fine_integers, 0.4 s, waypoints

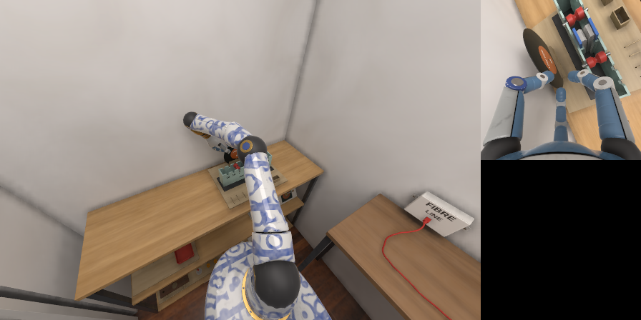R 660 -110 986, 2 -58 -82, -55 67 -49, 27, tips 0 -21 146, 19 11 146, -18 11 146. Base. Camera 15 116 1533, 66 -32 -68, -43 -90 0
66016,-10955,98606,8303,-27290,8781,2676,0,-2140,14639,1866,1092,14640,-1820,1074,14639,0,0,0

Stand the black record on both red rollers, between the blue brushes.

69134,-10146,98044,7993,-26266,10939,2782,0,-2241,14674,1908,1058,14675,-1970,1178,14660,52,24,-2
